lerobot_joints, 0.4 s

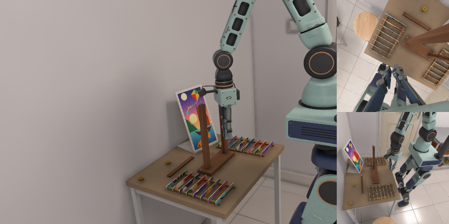R joints -6 20 18 137 -15 25 -9, 330 123 219, 0 0 -100, 71 -71 0, 14. Torso joints 419. Base. Camera -227 1105 703, 61 -72 -32, -78 -61 -12
{"j1.pos": -5.5, "j2.pos": 19.7, "j3.pos": 18.2, "j4.pos": 136.9, "j5.pos": -14.6, "j6.pos": 24.8, "j7.pos": -9.1, "grip.pos": 10, "t1.pos": 419.3, "forward.pos": 0.0, "left.pos": 0.0, "turn_left.pos": 0.0}

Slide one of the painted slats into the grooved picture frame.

{"j1.pos": 5.9, "j2.pos": 25.8, "j3.pos": 13.3, "j4.pos": 141.8, "j5.pos": -25.9, "j6.pos": 14.1, "j7.pos": -26.4, "grip.pos": 10, "t1.pos": 419.3, "forward.pos": 0.0, "left.pos": 0.0, "turn_left.pos": 0.0}
